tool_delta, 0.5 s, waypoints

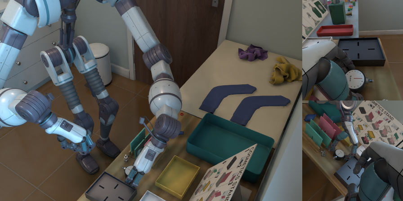R -279 872 720, -1 100 0, 97 1 -24, 15, tips 24 34 133, 26 83 135, 8 54 93. L -77 1021 731, -42 90 15, 25 -4 97, 63, tips 22 -15 153, 30 -101 155, 6 -97 153. Camera 1769, 0 65 76, 100 0 0

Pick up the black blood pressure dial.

R499500501500500500500t500499500i500500500m500500500 L501500499499500500491t500495500i500505500m499503501
